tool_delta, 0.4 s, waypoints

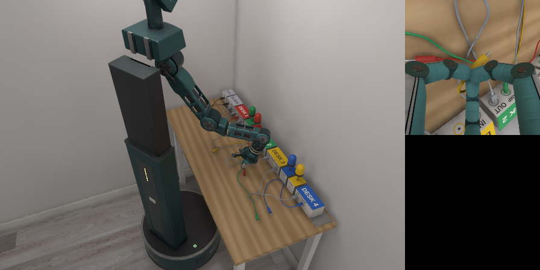R 181 1217 1150, -18 83 52, 43 -41 80, 0, tips 0 -10 137, 4 3 135, -9 5 137. Base. Camera 1287, -3 67 74, 100 4 0

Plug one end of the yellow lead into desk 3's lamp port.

R475501484472482548506t500517486i483490483m521488479 B500500500
